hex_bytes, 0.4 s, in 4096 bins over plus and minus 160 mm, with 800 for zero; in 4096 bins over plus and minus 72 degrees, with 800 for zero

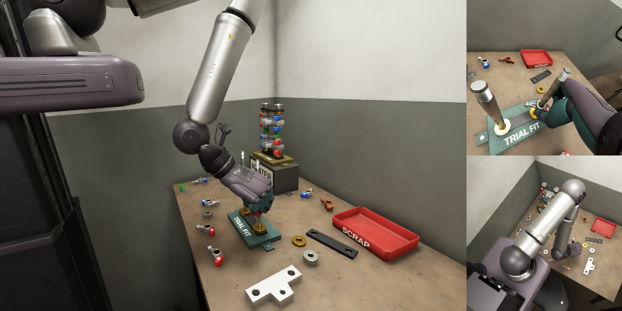R 43 282 453, 12 95 28, 92 0 -39, 7, tips 17 32 124, 16 63 125, 7 45 63, -10 43 56, -22 42 51. Base. Camera 372, -2 30 95, 100 6 0

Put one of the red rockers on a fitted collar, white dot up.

7A87FE916800800800FFF800800800800800800800800800800800800800800800800800800
